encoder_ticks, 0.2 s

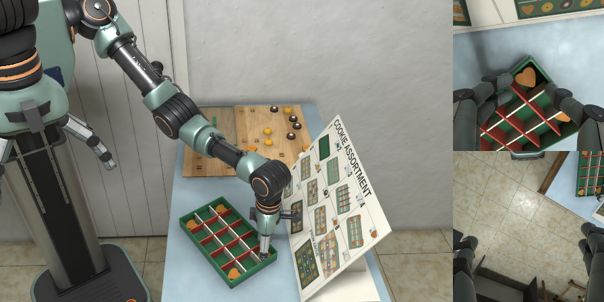R joints 108 -21 9 7 -116 -67, 624 -10 1380, 0 0 -100, 0 100 0, 126, tips 0 -75 146, 12 74 147, -12 74 147. L joints 39 18 51 14 -91 127, 595 404 902, 0 0 -100, 75 -66 0, 40, tips 0 29 146, 12 -28 147, -12 -29 147. Torso joints 831. Base. Camera 1084 -35 1741, -65 43 -63, 56 83 0
3282,1811,2152,2129,726,1285,126,0,-75,146,12,74,147,-12,74,147,2486,2252,2634,2209,1008,3497,40,0,29,146,12,-28,147,-12,-29,147,831,0,0,2048

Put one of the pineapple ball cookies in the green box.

3282,1811,2152,2129,725,1286,126,0,-75,146,12,74,147,-12,74,147,2467,2273,2685,2230,974,3498,40,0,29,146,12,-28,147,-12,-28,147,831,0,0,2048
